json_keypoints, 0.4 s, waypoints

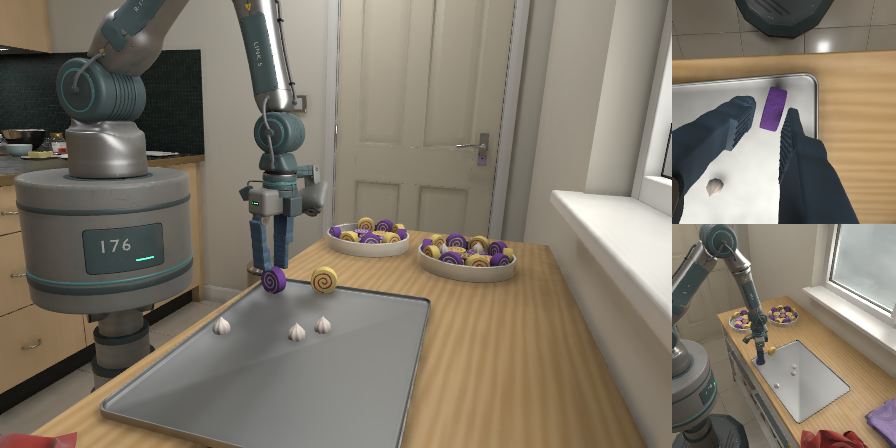R 357 242 62, -1 -1 -100, -29 96 -1, 31. Base. Camera 1081 -135 335, -79 56 -23, 57 82 3
{"arm": {"points": [358.1, 242.7, 181.6, 364.8, 217.5, 61.8, 350.0, 266.0, 61.5]}, "base": [0.0, 0.0, 0.000]}

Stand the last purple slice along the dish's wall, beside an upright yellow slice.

{"arm": {"points": [359.2, 237.8, 164.9, 365.7, 217.1, 45.0, 353.2, 256.8, 44.7]}, "base": [0.1, -0.1, 0.000]}
